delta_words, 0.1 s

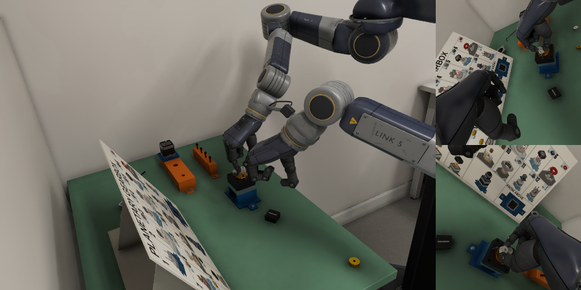R 22 497 794, 0 100 1, -90 1 -44, 3, tips 16 33 124, 16 58 126, 6 44 67, -10 41 60, -22 40 54. L 75 436 616, 0 100 0, 87 0 -49, 27, tips 16 -18 107, 16 -76 108, 6 -44 74, -10 -40 66, -22 -39 60. Base. Camera 607, -4 47 88, 100 9 0

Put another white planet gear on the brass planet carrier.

R left 1 down 5 tipaway 1 close 3t501506498i500495498m500500500r500500501l500500500 L right 0 open 1t500500500m500500500r500500500l500500500 B500500500
